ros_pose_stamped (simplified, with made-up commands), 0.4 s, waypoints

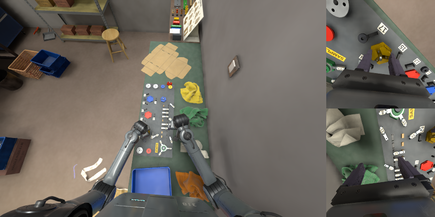R 369 -80 153, 0 0 -100, 0 100 0, 94. L 344 153 42, 0 0 -100, 87 50 0, 48. Base. Camera 216 4 926, 36 2 -93, 7 -100 0
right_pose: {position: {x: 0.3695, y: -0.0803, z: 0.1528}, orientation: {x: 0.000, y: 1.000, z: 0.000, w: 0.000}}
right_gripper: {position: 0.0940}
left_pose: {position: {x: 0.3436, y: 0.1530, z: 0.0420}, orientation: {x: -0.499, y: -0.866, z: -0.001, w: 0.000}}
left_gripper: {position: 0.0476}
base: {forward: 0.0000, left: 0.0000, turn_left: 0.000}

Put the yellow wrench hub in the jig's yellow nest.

left_pose: {position: {x: 0.3436, y: 0.1530, z: 0.0390}, orientation: {x: -0.499, y: -0.867, z: -0.001, w: 0.000}}
left_gripper: {position: 0.0377}
